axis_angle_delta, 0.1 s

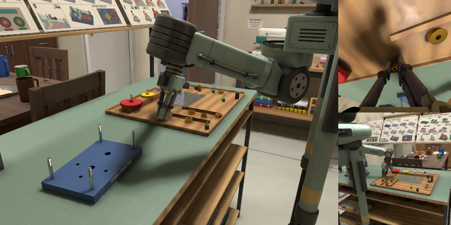R 607 18 33, 13 35 -93, -94 34 0, 15. Base. Camera 166 795 384, 43 -83 -36, -88 -47 0

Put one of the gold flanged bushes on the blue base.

position: 0.2 0.2 0.6; rotation: -1.00 0.10 0.00 0.8; gripper: 0.8
